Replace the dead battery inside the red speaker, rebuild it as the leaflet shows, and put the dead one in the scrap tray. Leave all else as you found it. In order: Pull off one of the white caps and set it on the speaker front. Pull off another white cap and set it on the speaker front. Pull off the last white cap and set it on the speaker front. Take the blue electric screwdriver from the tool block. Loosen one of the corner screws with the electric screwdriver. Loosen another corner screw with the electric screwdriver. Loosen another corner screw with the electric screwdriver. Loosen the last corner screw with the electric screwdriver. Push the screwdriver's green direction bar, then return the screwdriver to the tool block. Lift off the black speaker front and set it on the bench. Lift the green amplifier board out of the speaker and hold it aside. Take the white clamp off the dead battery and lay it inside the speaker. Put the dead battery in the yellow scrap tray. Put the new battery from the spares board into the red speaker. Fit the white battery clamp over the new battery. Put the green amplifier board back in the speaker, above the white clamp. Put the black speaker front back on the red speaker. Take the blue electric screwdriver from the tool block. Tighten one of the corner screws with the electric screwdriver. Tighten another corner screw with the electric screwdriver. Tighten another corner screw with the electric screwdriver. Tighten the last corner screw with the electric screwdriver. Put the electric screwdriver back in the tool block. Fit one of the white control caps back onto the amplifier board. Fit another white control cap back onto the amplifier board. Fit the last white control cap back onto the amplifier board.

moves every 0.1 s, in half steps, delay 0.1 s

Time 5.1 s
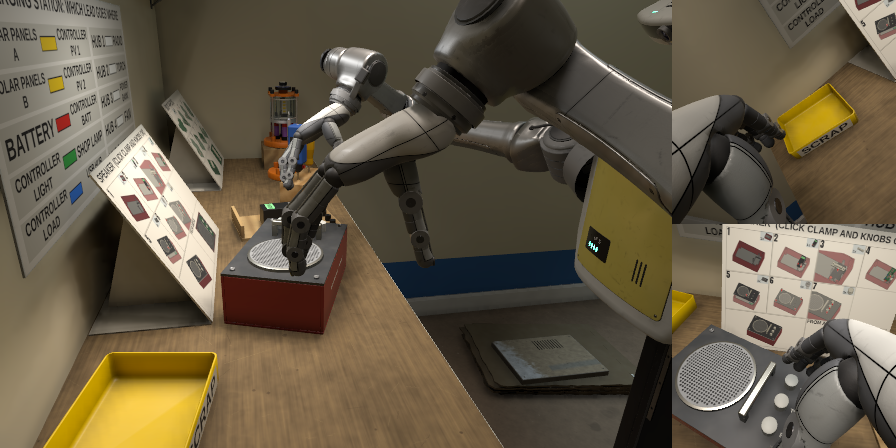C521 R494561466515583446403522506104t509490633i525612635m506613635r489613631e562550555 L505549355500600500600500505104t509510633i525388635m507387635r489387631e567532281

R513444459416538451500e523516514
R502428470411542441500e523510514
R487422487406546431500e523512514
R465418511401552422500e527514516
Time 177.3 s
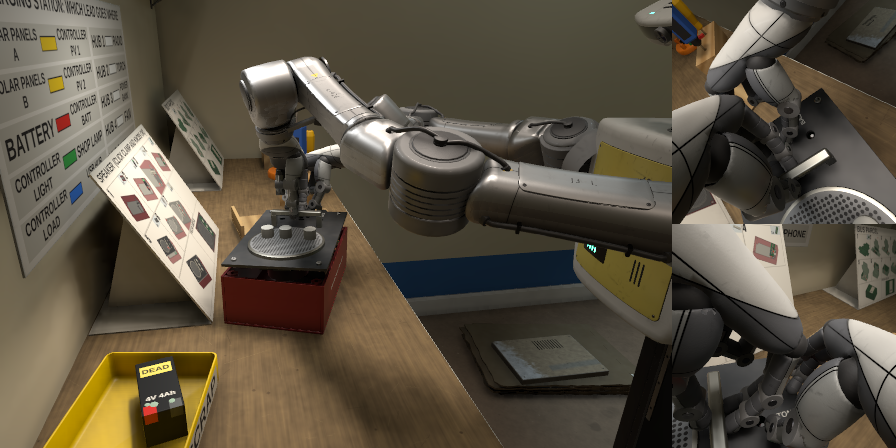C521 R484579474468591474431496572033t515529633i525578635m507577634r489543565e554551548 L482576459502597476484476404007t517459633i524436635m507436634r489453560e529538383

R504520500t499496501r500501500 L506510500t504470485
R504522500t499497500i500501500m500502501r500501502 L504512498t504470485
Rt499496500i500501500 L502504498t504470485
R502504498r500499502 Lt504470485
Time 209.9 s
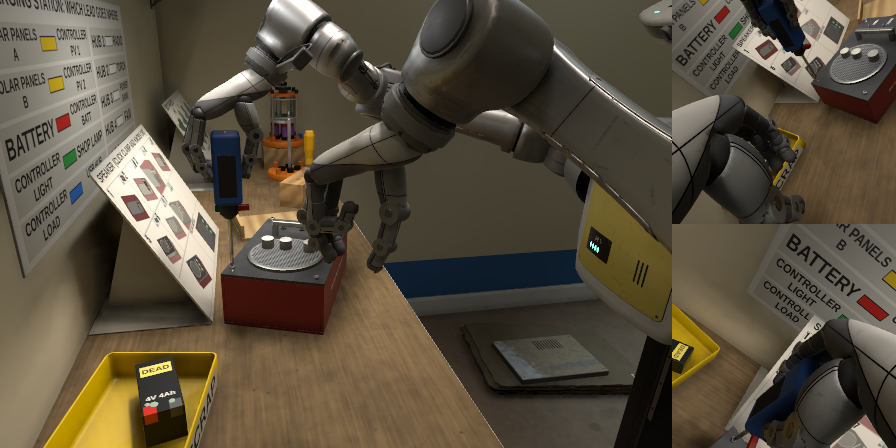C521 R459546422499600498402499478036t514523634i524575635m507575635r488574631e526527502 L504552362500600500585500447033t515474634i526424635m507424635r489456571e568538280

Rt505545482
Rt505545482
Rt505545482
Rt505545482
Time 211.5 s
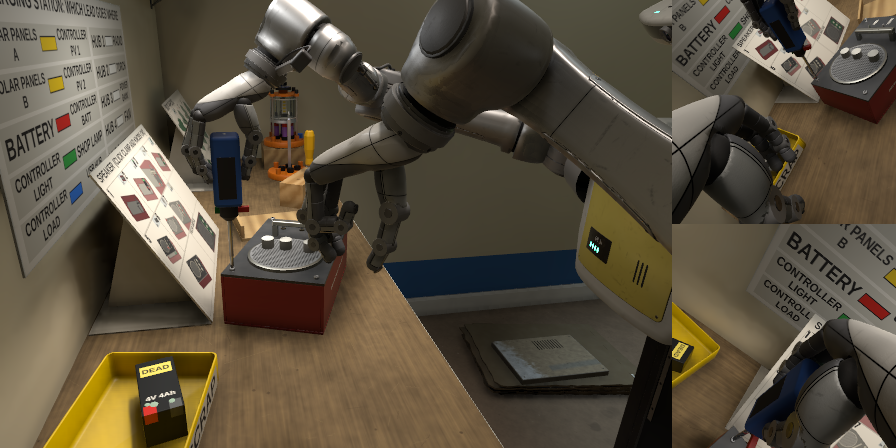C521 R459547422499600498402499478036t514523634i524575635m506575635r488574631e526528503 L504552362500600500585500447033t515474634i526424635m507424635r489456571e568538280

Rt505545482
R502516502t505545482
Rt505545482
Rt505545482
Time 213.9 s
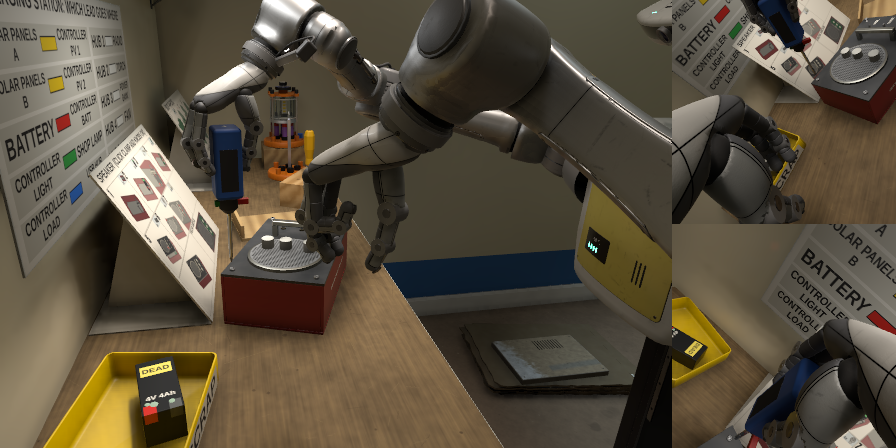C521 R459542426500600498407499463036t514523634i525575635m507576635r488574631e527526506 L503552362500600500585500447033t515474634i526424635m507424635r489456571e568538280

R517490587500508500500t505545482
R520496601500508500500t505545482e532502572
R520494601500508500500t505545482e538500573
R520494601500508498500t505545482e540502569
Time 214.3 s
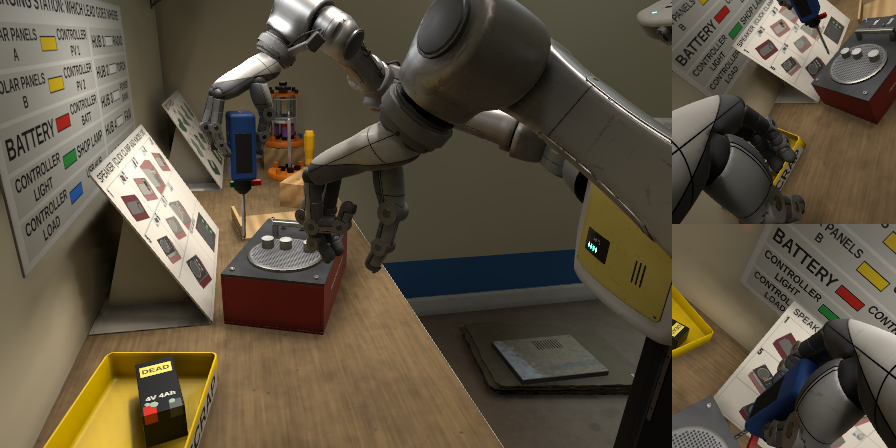C521 R463541445499600498405499469036t514523634i526575635m507576635r489574631e535527522 L503552362500600500585500447033t515474634i526424635m507424635r489456571e568538280

R520496599500508498500t505545482e539504563
R520496599502508500500t506545482i496475491e543502561
R520496597502506500500t506545482r501494499
R518494595500506498500t506545482
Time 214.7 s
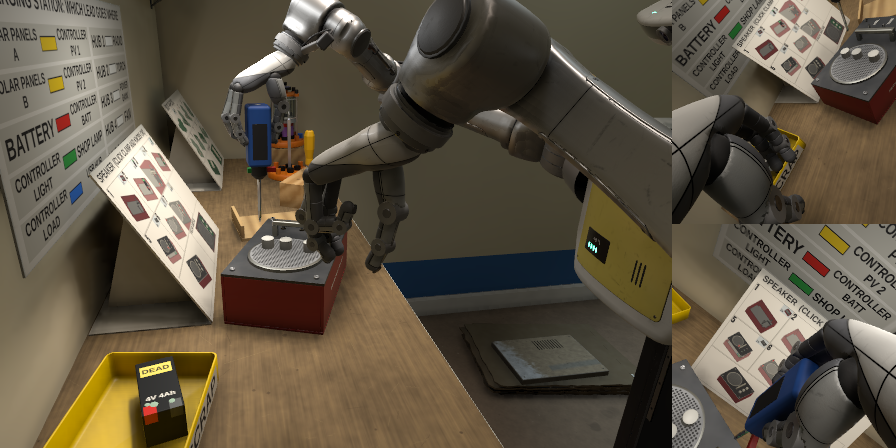C521 R466541466499600498403499474036t514523634i525575635m507575635r489574631e545527536 L504552362500600500585500447033t515474634i526424635m507424635r489456571e568538280

R516498581500506498500t506545482
R512512553t506545482r501493498
R506518528502502500500t506545482
R503512510t506545482
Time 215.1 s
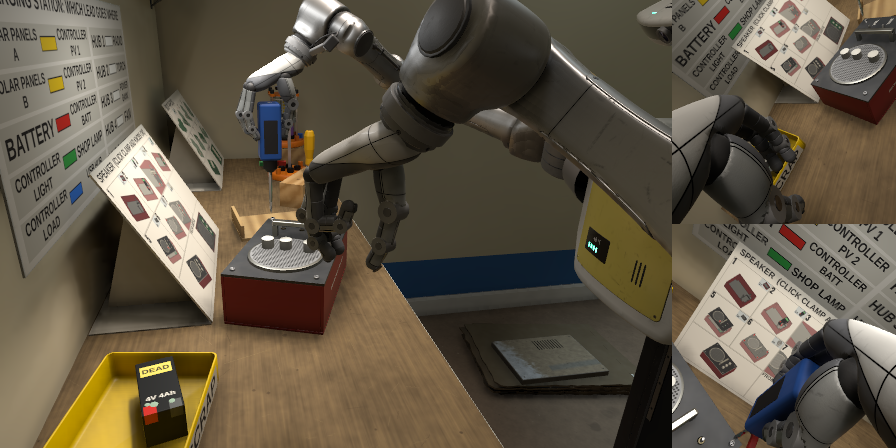C521 R469544479500600498403499477036t514523634i524575635m507575635r489574631e552529544 L504552363500600500585500447033t515474634i526424635m507424635r489456571e568538280

Rt506545482
Rt506545482
Rt506545482
Rt506545482
Rt506545482
Rt506545482
R504498498498502500500t506545482
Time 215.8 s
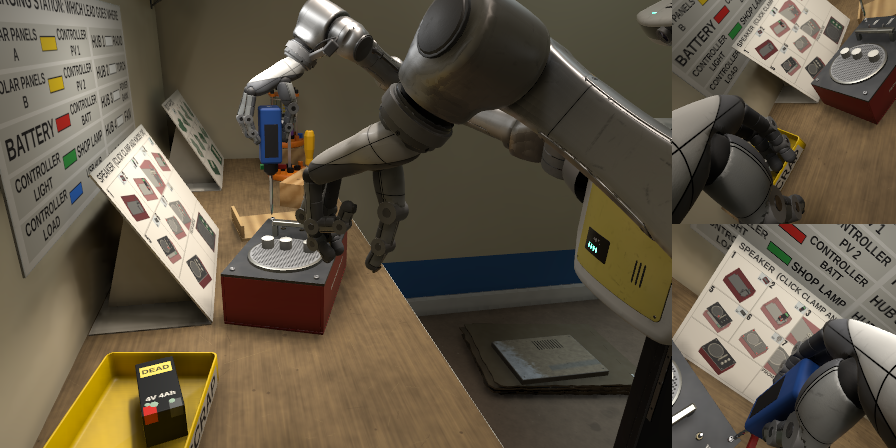C521 R469544479500600498403500477036t514523634i524575635m507575635r489574631e552529544 L503552363500600500585500447033t515474634i526424635m507424635r489456571e568538280

R504504498t506545482
R504508500t506545482
R502512502t506545482
R502516500t506545482
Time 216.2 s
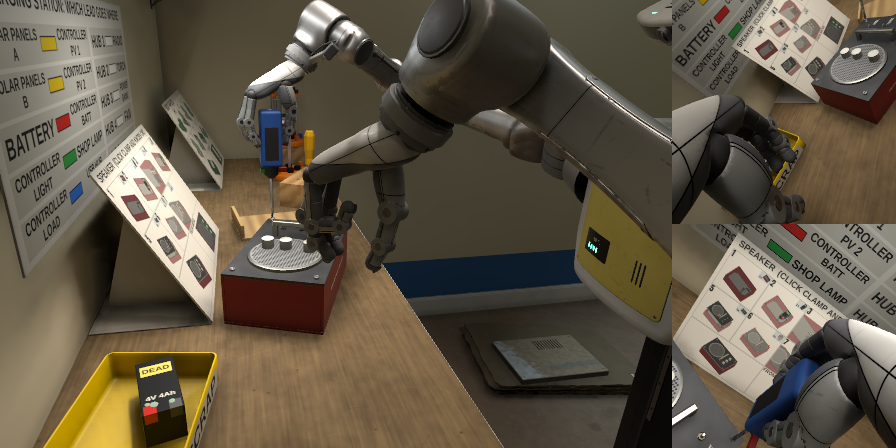C521 R469546479500600497402499478036t514523634i524575635m507575635r489574631e552530545 L504552363500600500585500447033t515474634i526424635m507424635r489456571e568538280

R504516500t506545482
R502518500t506545482
Rt506545482
Rt506545482
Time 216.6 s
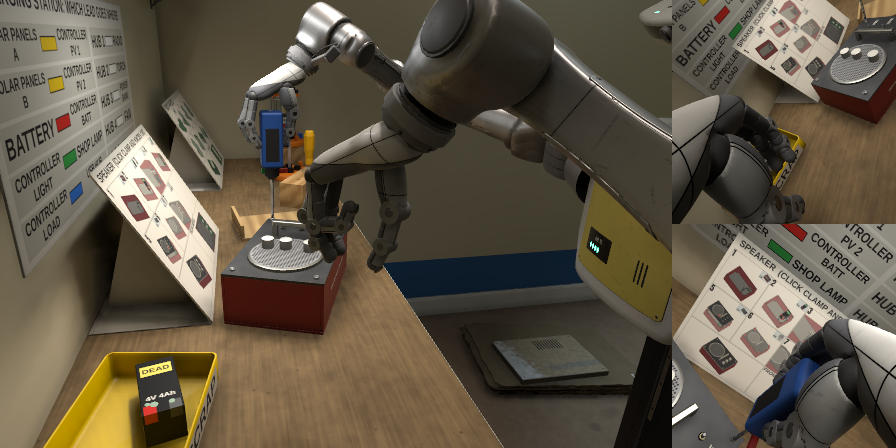C521 R469547479499600497402499478036t514523634i524575635m507575635r489574631e552530545 L504552362500600500585500447033t515474634i526424635m507424635r489456571e568538280

Rt506545482
Rt506545482
Rt506545482
Rt506545482
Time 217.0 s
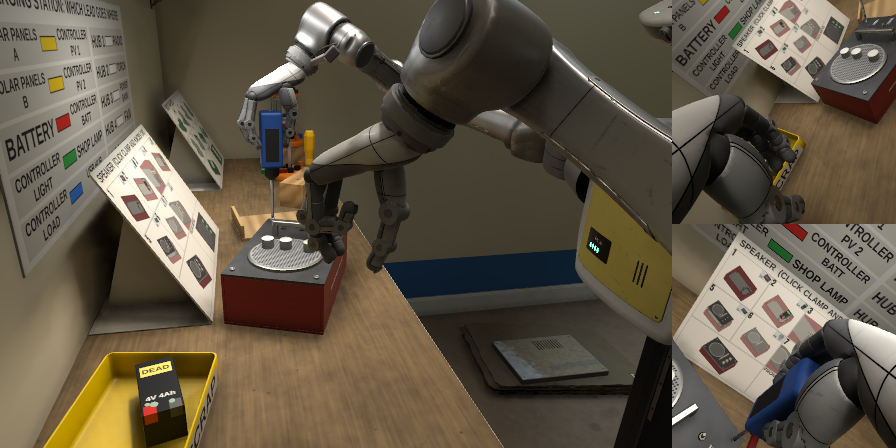C521 R469547479500600497402499478036t514523634i524575635m507575635r489574631e552530545 L504552362500600500585500447033t515474634i526424635m507424635r489456571e567538280

Rt506545482
Rt506545482
Rt506545482
R502516500t506545482
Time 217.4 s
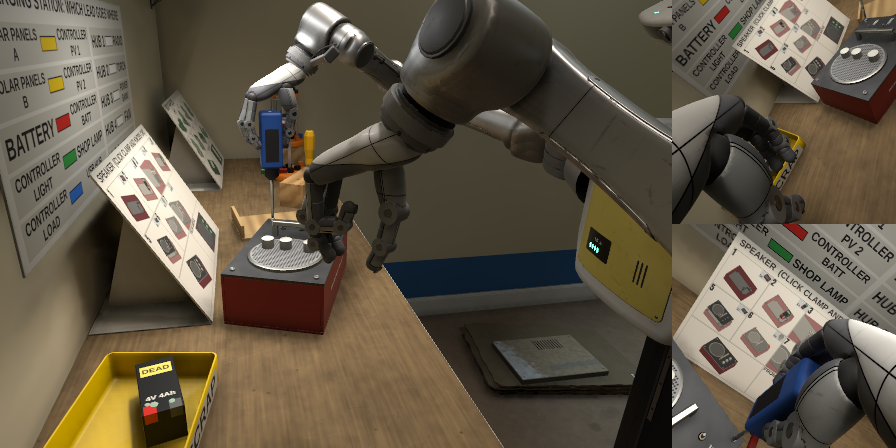C521 R469547479500600497402499478036t514523634i524575635m507575635r489574631e552530545 L504552362500600500585500447033t515474634i526424635m507424635r489456571e567538280

Rt506545482
Rt506545482
R500516502t506545482
Rt506545482
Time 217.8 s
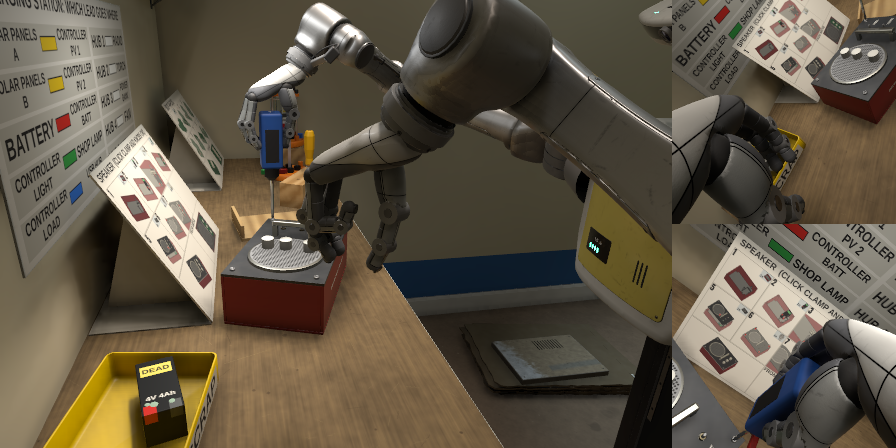C521 R469547479500600497402499478036t514523634i524575635m507575635r489574631e552531545 L504552362500600500585500447033t515474634i526424635m507424635r489456571e567538280

Rt506545482
R502516502t506545482
Rt506545482
R502516502t506545482
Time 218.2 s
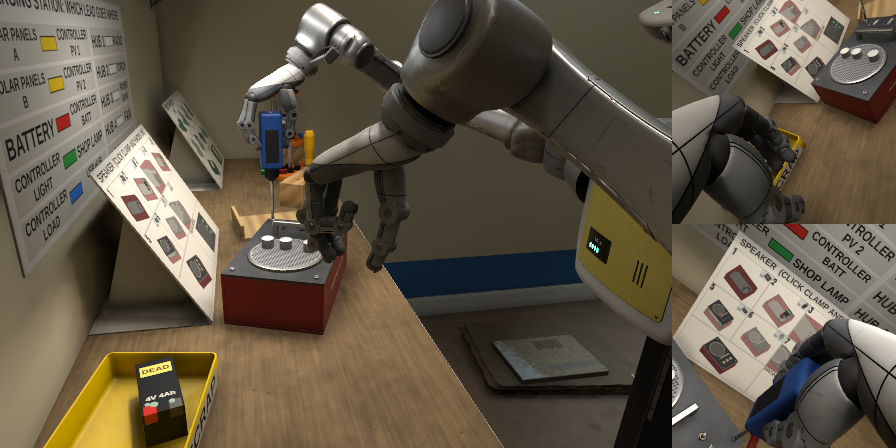C521 R469547479500600497402499478036t514523634i524575635m507575635r489574631e552531545 L504552362500600500585500447033t515474634i526424635m507424635r489456571e568538280

Rt506545482
Rt506545482
Rt506545482
Rt506545482
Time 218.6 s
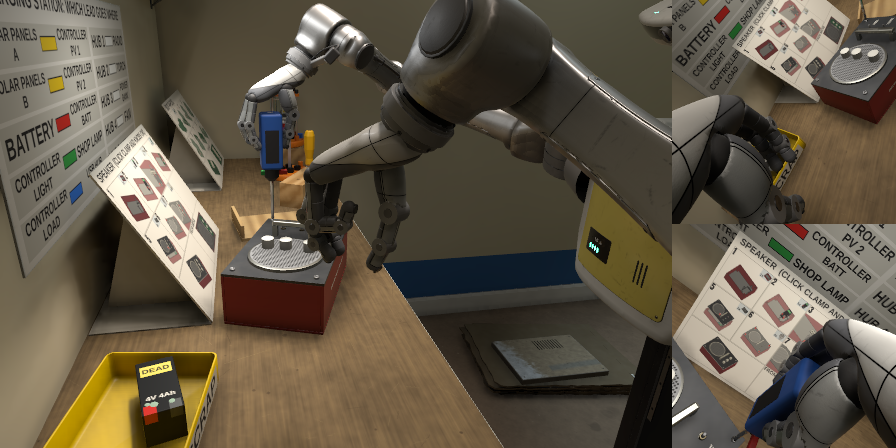C521 R469547479500600497402499478036t514523634i524575635m507575635r489574631e552531545 L504552362500600500585500447033t515474634i526424635m507424635r489456571e568538280

Rt506545482
Rt506545482
Rt506545482
Rt506545482
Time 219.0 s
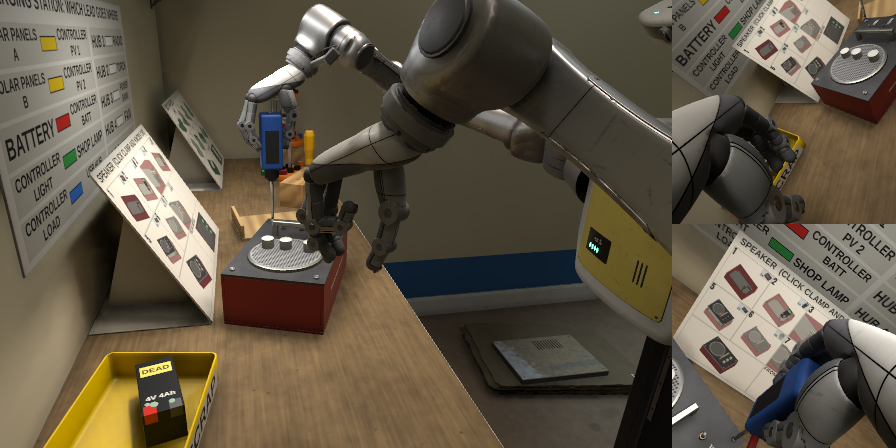C521 R469548479500600497403499478036t514523634i525574635m507575635r489574631e552531545 L504552362500600500585500447033t515474634i526424635m507424635r489456571e568538280

Rt506545482r500494498
Rt506545482
Rt506545482
R502514502t506545482
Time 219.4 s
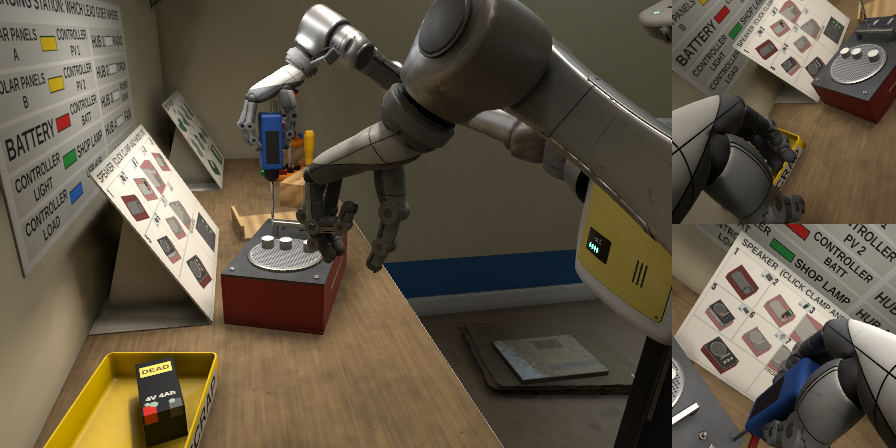C521 R469548479500600497403499477036t514523634i525574635m507576635r488575631e552531545 L504552362500600500585500447033t515474634i526424635m507424635r489456571e568538280

Rt506545482m499485494r501494499
R502514502t506545482i497476492
Rt506545482
Rt506545482
R502506502t506545482
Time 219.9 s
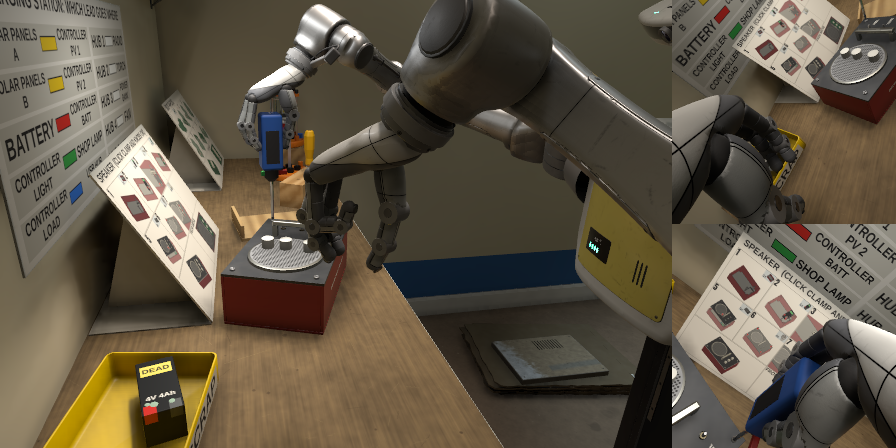C521 R469548479500600497403499476036t514523634i525574635m507576635r489575631e552531545 L504552362500600500585500447033t515474634i526424635m507424635r489456571e568538280

R502498502500502500500t506545482
R502496502500490500500t506545482
R502496502500480500500t507545482
R504492502498482500500t507545482r500493498
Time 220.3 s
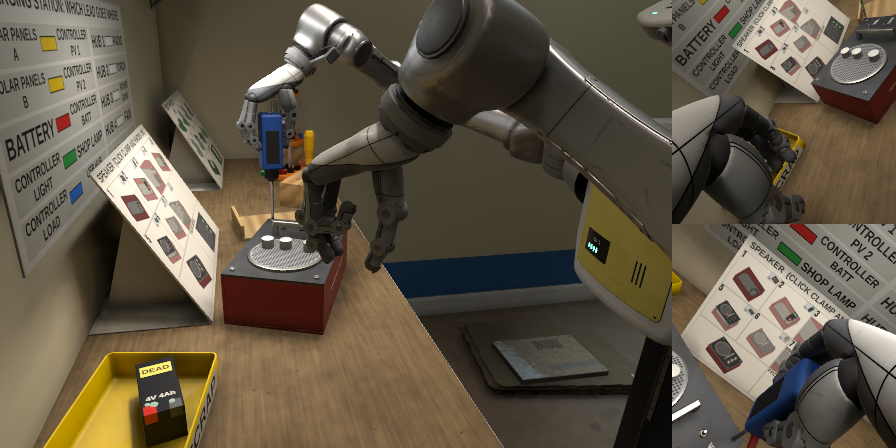C521 R469547479501600497406500466036t514523634i524575635m507576635r489575631e553531545 L503552363500600500585500447033t515474634i526424635m507424635r489456571e568538280

R504484502498490500500t507545482i498475491
R502464506500496502500t507545482
R503452518500502502500t507545482
R506462552500512500500t507545482e519482513
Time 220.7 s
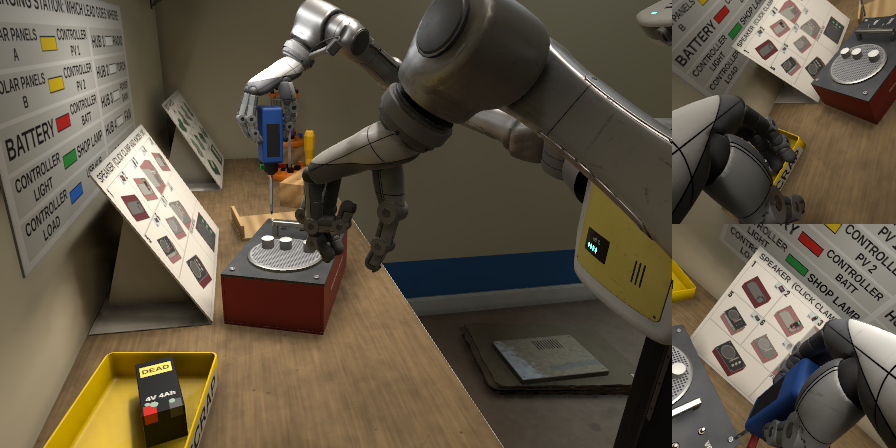C521 R469542481500600497407499464036t514523634i524575635m507576635r488574631e553529545 L503552362500600500585500447033t515474634i526424635m507424635r489456571e568538280

R509482588500518500500t507545482e538486529
R510494606500522500500t507545482e545494535
R511496607500522500500t507545482r501494499e545498533
R508496606502522500500t507545482e544494529
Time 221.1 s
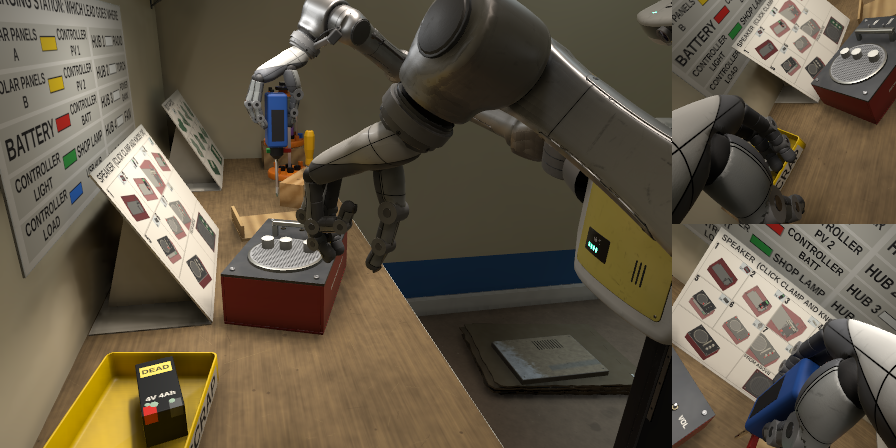C521 R470540502500600496402499478036t514523634i524575635m507576635r488574631e563527553 L504552363500600500585500447033t515474634i526424635m507424635r489456571e568538280

R508496604502522500500t507545482
R508496604502522500500t507545482r501493498
R508496604500522500500t507545482
R508496606500522500500t507545482
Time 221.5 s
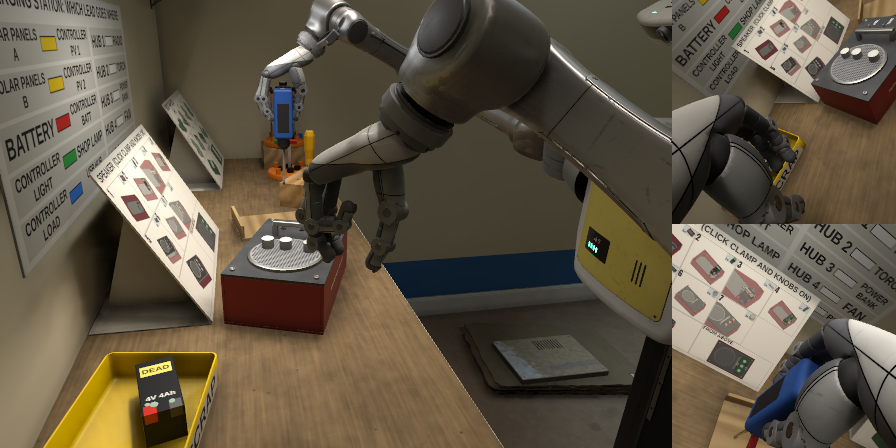C521 R471540524500600496400500494036t514523634i524575635m507576635r488574631e573526558 L504552363500600500585500447033t515474634i526424635m507424635r489456571e568538280

R510496606502522500500t507545482
R510496604502522502500t507545482
R510496602502522502500t507545482
R510494604502522500500t507545482
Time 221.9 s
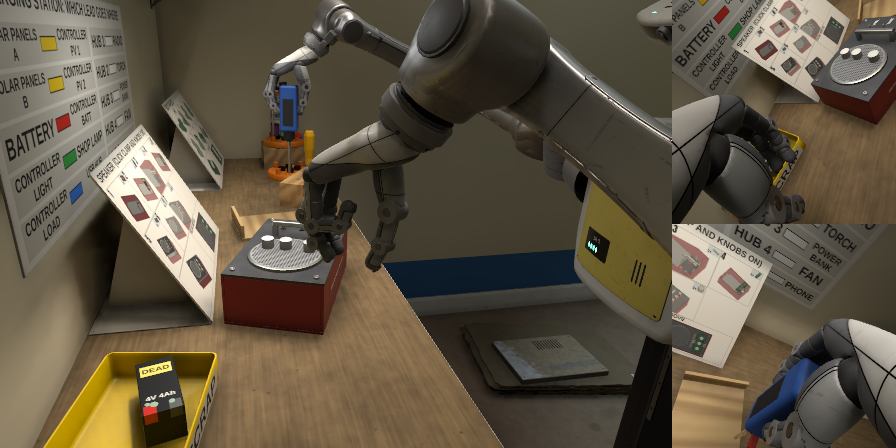C521 R473540550499600497401499513036t514523634i524575635m507576635r488574631e579525561 L504552363500600500585500447033t515474634i526424635m507424635r489456571e568538280

R508494604502522500500t507545482
R508496604502522500500t507545482
R510500600502522500500t507545482e502500500
R509516588502520500500t507545482e502498500
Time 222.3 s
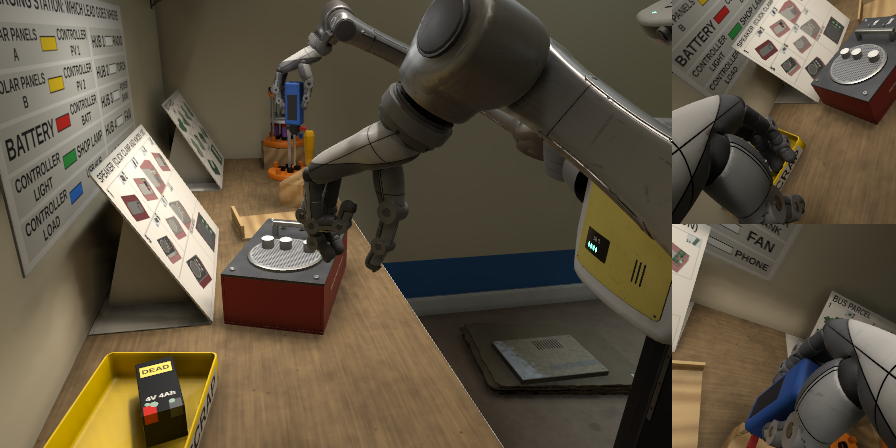C521 R474540570499600497404500527036t514523634i524575635m507576635r488574631e581525562 L503552363500600500585500447033t515474634i526424635m507424635r489456571e568538280

R508534572502516502500t507545482e504506504
R505546540t507545482
R503546512t507545482
R502526498502500500500t507545482
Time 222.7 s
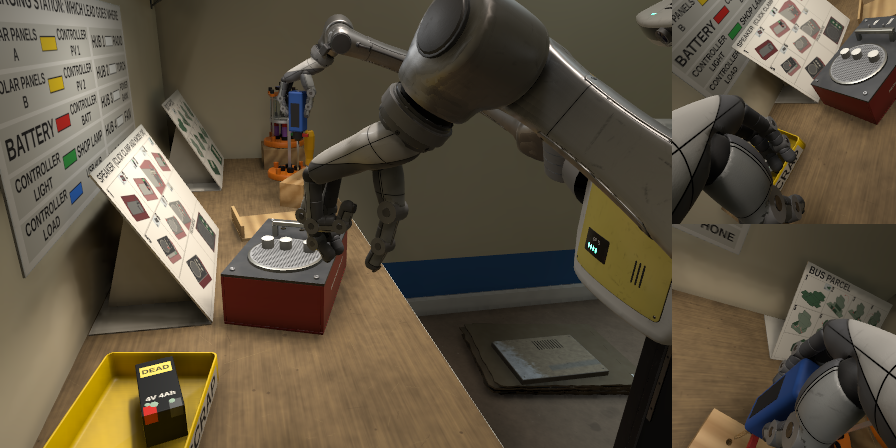C521 R475550581498600497406499533036t514523634i524575635m507575635r488574631e584527563 L503552363500600500585500447033t515474634i526424635m507424635r489456571e568538280

R502506496t507545482
Rt507545482
Rt507545482
Rt507545482
Rt507545482
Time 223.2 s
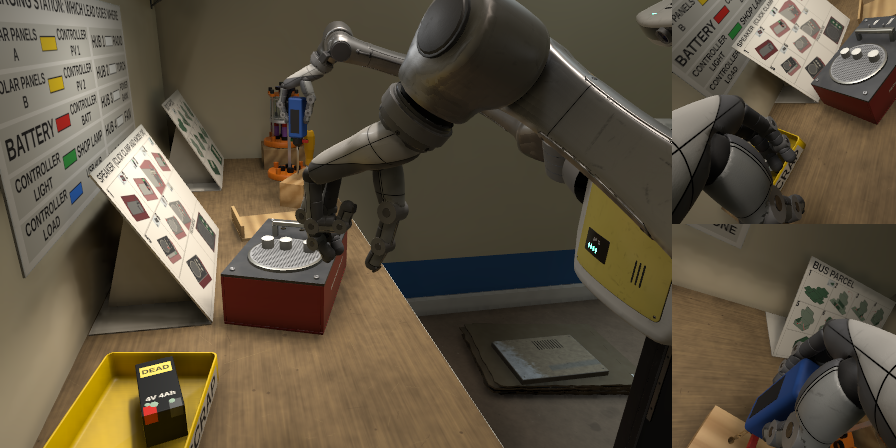C521 R475551581499600498406499533036t514523634i524575635m507575635r488574631e584527564 L503552363500600500585500447033t515474634i526424635m507424635r489456571e568538280

R504494496t507545482
R504492494t507545482
Rt507545482
Rt507545482
Rt507545482
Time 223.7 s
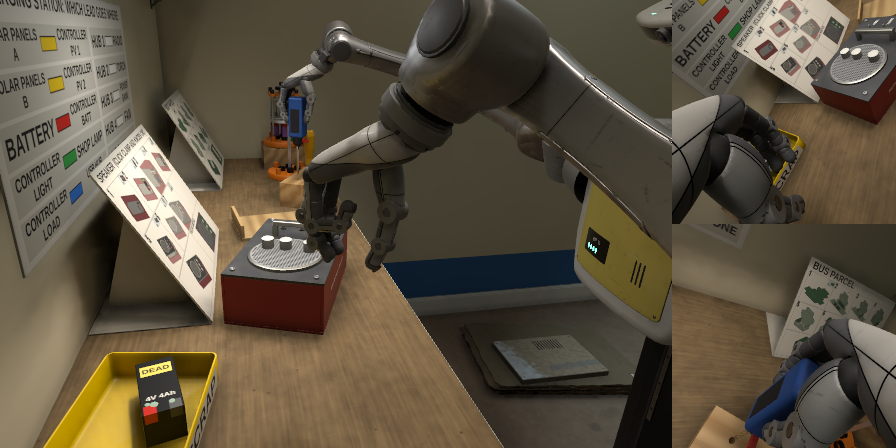C521 R475551580499600498406499533036t514523634i524575635m507575635r488574631e584527564 L503552363500600500585500447033t515474634i526424635m507424635r489456571e568538280

Rt507545482
R502506498t507545482
R502524500t507545482
R502542502t507545482
R504554502t507545482
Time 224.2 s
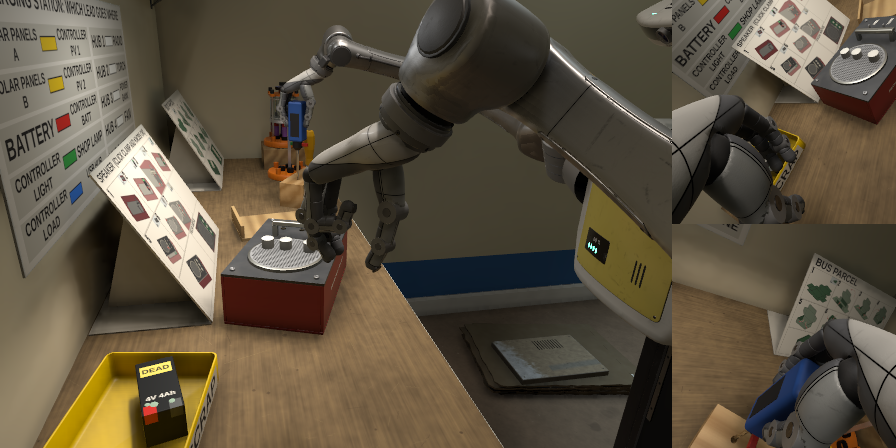C521 R475557581499600498406500533036t514523634i524575635m507575635r488574631e585528564 L504552363500600500585500447033t515474634i526424635m507424635r489456571e568538280

R504560500t507545482
R504560498t507545482
R502548498t503524494i499487497m500492498r500497499
R502522498t500501500i500499500m500499500r500499500
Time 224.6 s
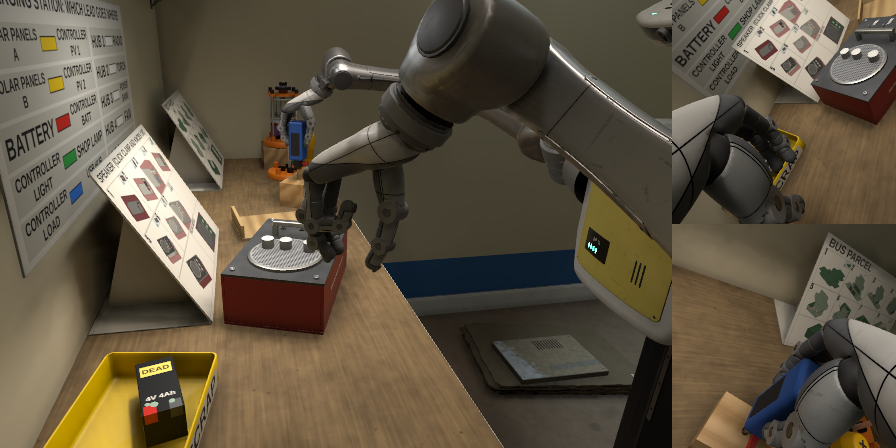C521 R475570581499600497406500533036t514523634i525575635m507576635r488574631e588531566 L503552363500600500585500447033t515474634i526424635m507424635r489456571e568538280

Rt500499500i500501500m500501500r500501500
hold
Rt500501500i500501500m500501500r500502500
Rt500500499i500501500m500501500
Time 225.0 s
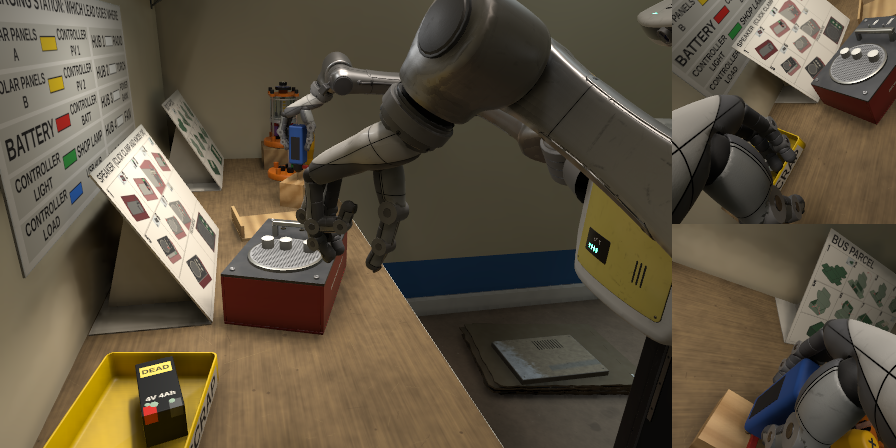C521 R475570581498600498406499533040t514520634i525577635m507577635r488576631e588531566 L504552363500600500585500447033t515474634i526424635m507424635r489456571e567538280

Rt499496500i499505500m500505500r500506500
Rt499493500i500509500m500509500r501509500
Rt499493500i500510500m500510500r501510500
Rt499493500i500510500m500510500r500510500
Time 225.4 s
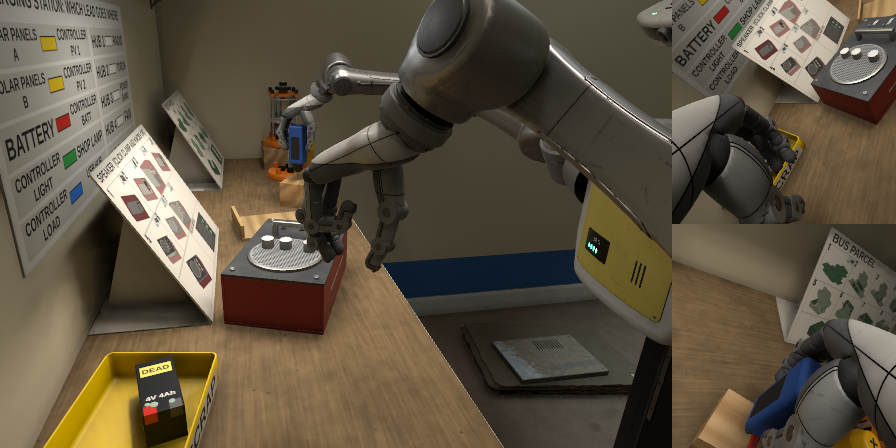C521 R475571581499600498406499533055t513514634i525586635m507586635r489585632e588531566 L504552363500600500585500447033t515474634i526424635m507424635r489456571e568538280

Rt499493500i500509500m499509500r500509500
hold
Ri500502500m500502500r500503500
hold
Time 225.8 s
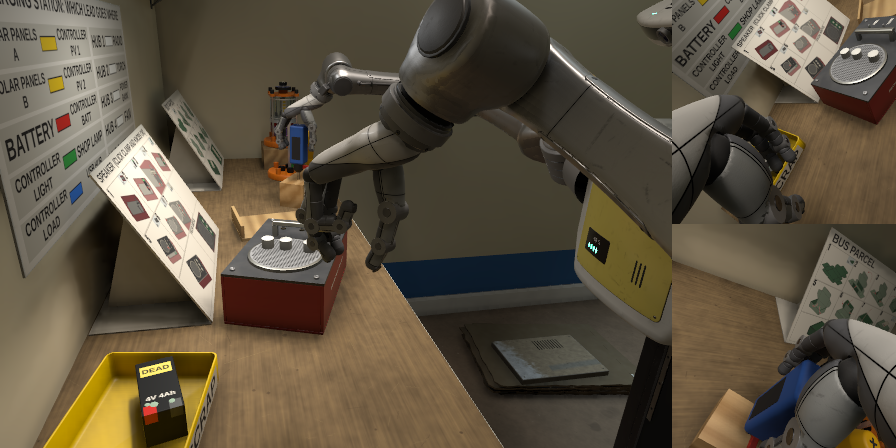C521 R475570581499600498406499533071t512508634i525594636m507594635r489594632e588531566 L504552363500600500585500447033t515474634i526424635m507424635r489456571e568538280

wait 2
R502476498 L492506523500504500500
R502454498 L480512552500508500500
R502436498 L472518574500510500500
R502426498 L469522587500512500500
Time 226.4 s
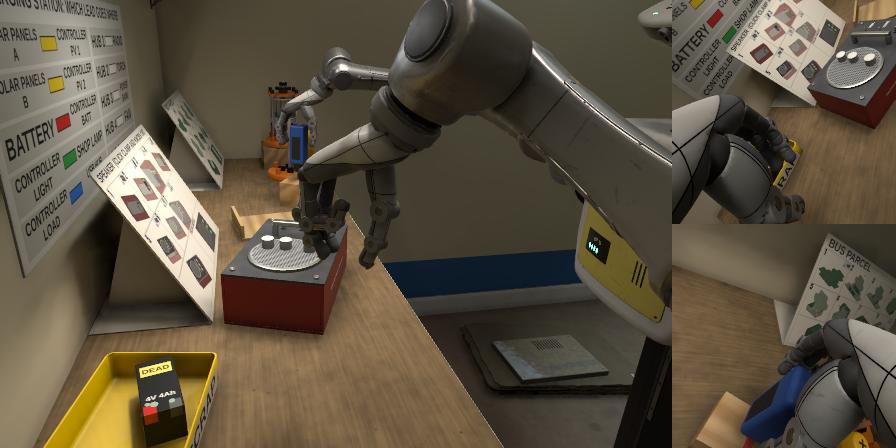C521 R475563581498600498406499533071t512508634i525594636m507594635r489594632e587530565 L500555373501600499582499443033t515474634i526424635m507424635r489456571e559540287

R502420498 L467522591500512502500
R502422498 L465522591500512502500
R504434498 L465522591502514502500
R504452498 L465524591502514502500
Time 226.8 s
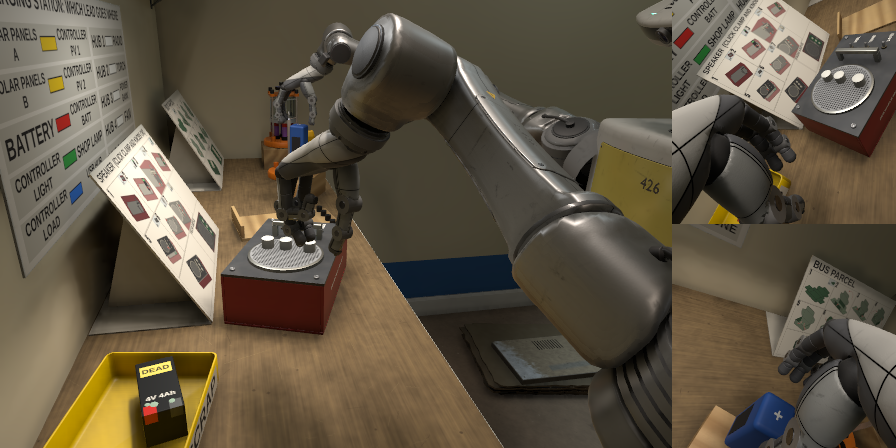C521 R475549581498600497406499533071t512508634i525594636m507594635r489594632e583527563 L493559390501600499577498436033t515474634i526424635m507424635r489456571e544544302

R502472498e487490493 L465524593500514502500
L465522593500512502500
L465522593502512502500
R504498498 L465524591502514502500
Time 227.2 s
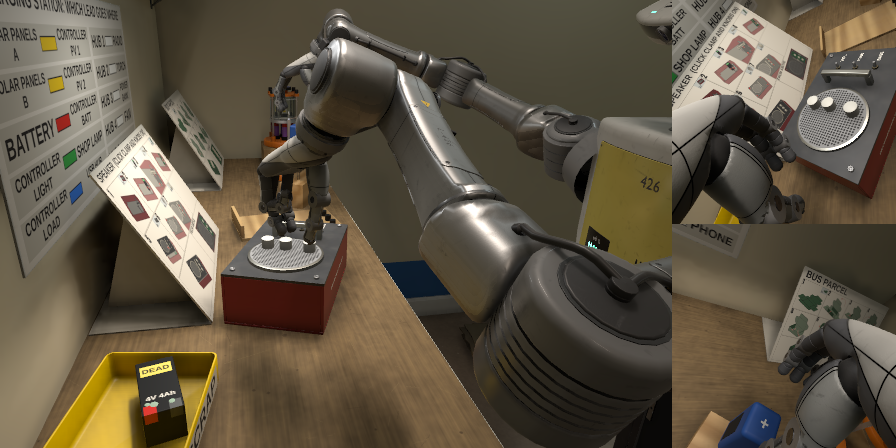C521 R475544581499600498406499533071t512508634i525594636m507594635r489594632e582526562 L484564410501600498570498429033t515474634i526424635m507424635r489456571e534546319

L465522591502514504500
L465522591502512504500
L467522591502512502500
L469520585502512502500
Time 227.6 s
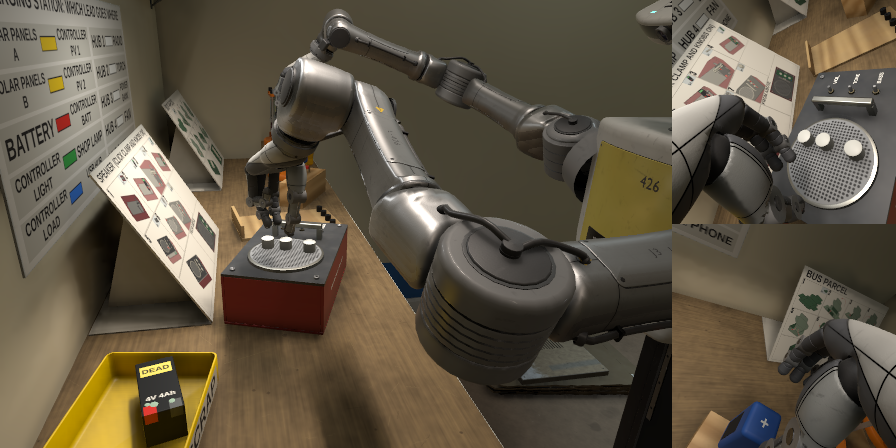C521 R475544581499600498406499533071t512508634i525594636m507594635r489594632e582525562 L476570433501600499562498421033t515474634i526424635m507424635r489456571e528548338

L473520568502510502500
L482518548502506504500
L492510523
hold
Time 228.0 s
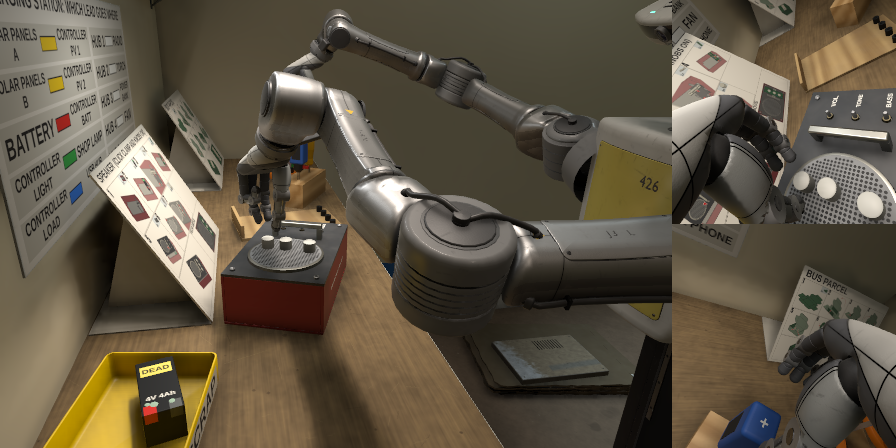C521 R475544581499600498406499533071t512508634i525594636m507594635r489594632e582525562 L471574444500600499558499418033t515474634i526424635m507424635r489456571e526549349

hold
hold
L502498500500500500500
hold
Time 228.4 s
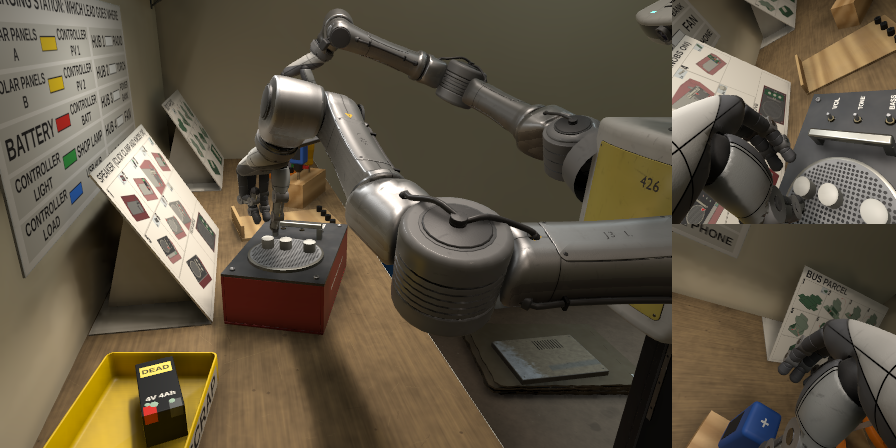C521 R475544581499600498406499533071t512508634i525594636m507594635r489594632e582525562 L471574444500600500558500418033t515474634i526424635m507424635r489456571e526549349

L502502498
L500510498
L500518498502502500500e500510502
L500526498e500510500
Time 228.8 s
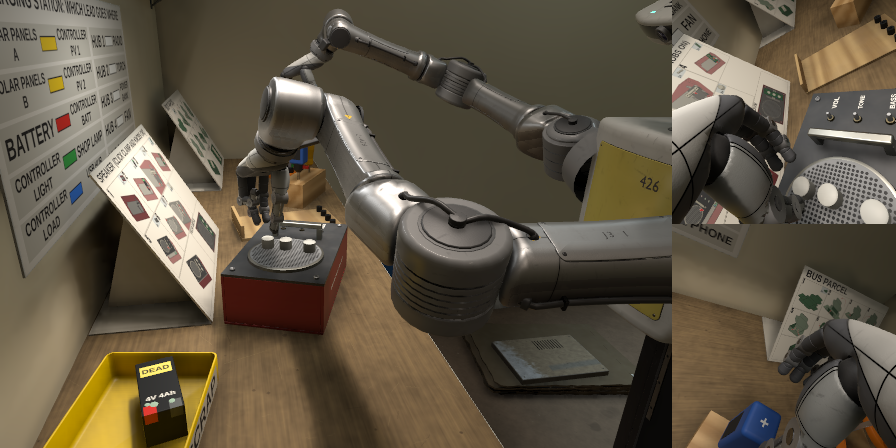C521 R475544581499600498406499533071t512508634i525594636m507594635r489594632e582525562 L471576444500600500558500418033t515474634i526424635m507424635r489456571e526550349

L502528498500500500500e500514502
L504528500
L504520498
L502510498
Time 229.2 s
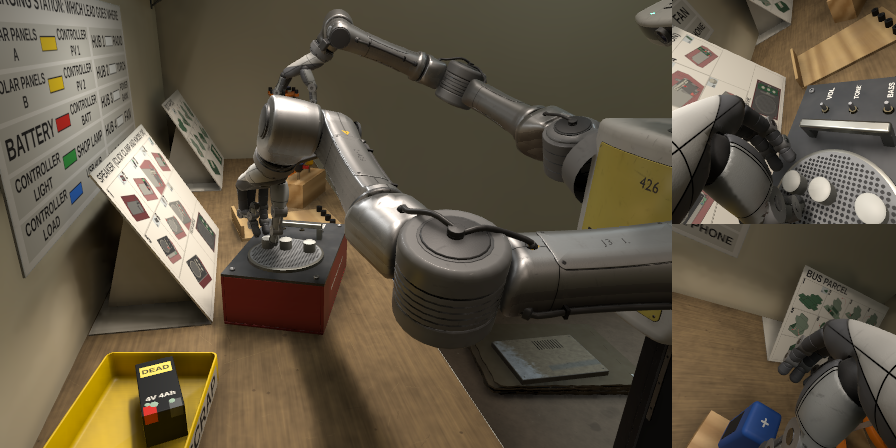C521 R475544581499600498406499533071t512508634i525594636m507594635r489594632e582526562 L471583445500600500557500418033t515474634i526424635m507424635r489456571e527553349

hold
L502498498
Lt500498500i500504500m500503500
Lt501494501i500507500m500506501
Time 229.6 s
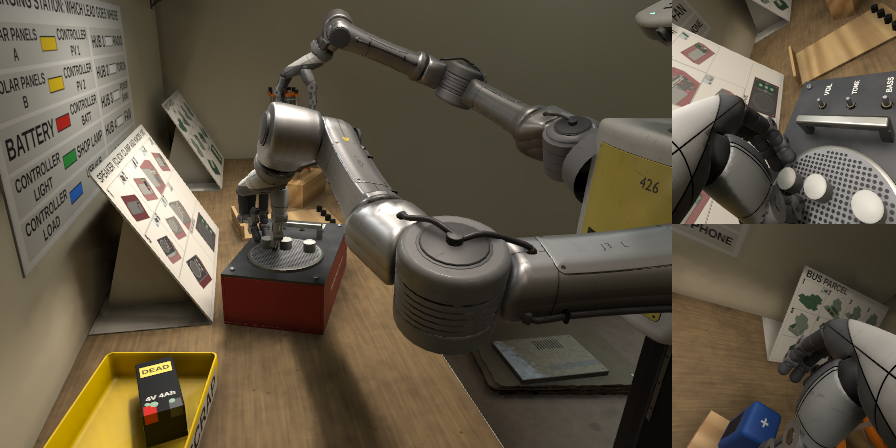C521 R475544581499600498406499533071t512508634i525594636m507594635r489594632e582526562 L470583444500600500557500418032t515474634i526425635m507425635r489456571e527554349

Lt501491501i500510500m500509501
Lt502490500i500510500m500510500
Lt501495500i500506500m499506500
Lt500498499i499502499m499502499
